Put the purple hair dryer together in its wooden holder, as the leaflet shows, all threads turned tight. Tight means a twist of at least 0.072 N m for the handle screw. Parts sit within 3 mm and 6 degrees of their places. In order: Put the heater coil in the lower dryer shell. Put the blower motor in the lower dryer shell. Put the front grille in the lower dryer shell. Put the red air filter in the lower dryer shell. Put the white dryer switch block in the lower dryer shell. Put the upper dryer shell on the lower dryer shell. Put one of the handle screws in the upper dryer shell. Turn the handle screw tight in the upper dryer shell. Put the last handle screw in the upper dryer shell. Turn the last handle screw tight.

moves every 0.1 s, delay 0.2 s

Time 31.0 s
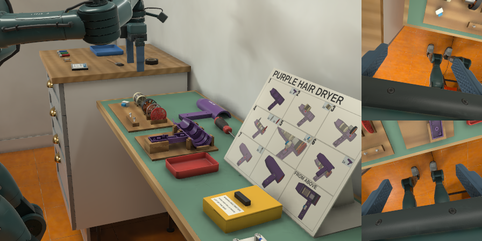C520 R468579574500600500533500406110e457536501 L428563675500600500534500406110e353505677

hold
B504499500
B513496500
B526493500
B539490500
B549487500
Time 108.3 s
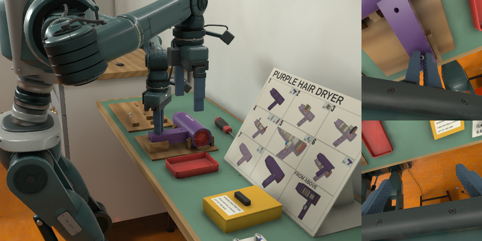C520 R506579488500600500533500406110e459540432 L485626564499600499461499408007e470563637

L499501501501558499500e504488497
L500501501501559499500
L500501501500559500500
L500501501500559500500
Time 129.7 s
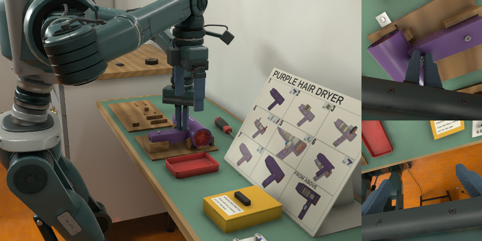C520 R506579488500600500533500406110e459540432 L503626571499600499407499538008e472553637

L500501501500558500500
L500500501500558499500
L500500501500558499500
L500500500500556500500e501495499
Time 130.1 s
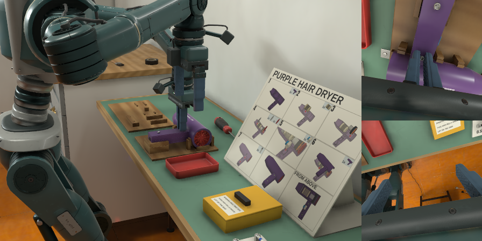C520 R506579488500600500533500406110e459540431 L503626571499600499480500598008e472552636

L500500500500546500500
L500500500500533500500
L500500500500518500500
hold
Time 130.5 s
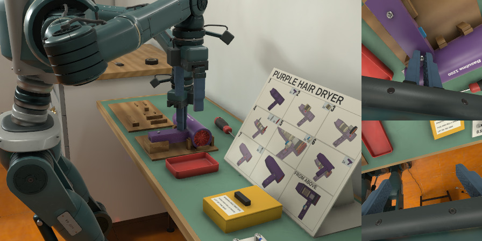C520 R506579488500600500533500406110e459540432 L503626572499600499546501589008e472550636

L500500500500501500500
hold
hold
L500500500500500500510
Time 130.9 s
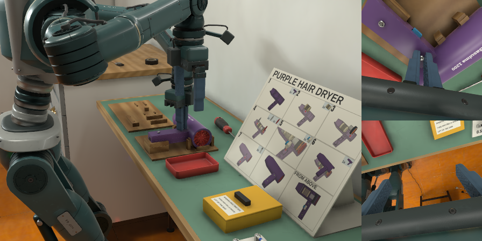C520 R506579488500600500533500406110e459540432 L503626572499600499560501580008e472550636

L500500500500500500505
hold
hold
L500500500500498500500
L500499500500488500500
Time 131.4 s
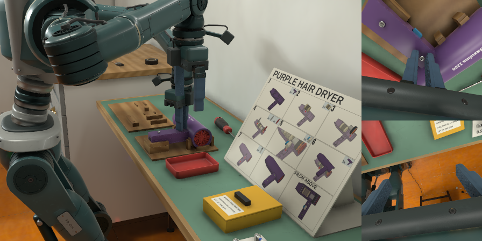C520 R506579488500600500533500406110e459540432 L503626572499600499560501580013e472550636

L500498500500475500500
L500498500500459500500e501498498
L500499500500448500500
L500499499500444500500
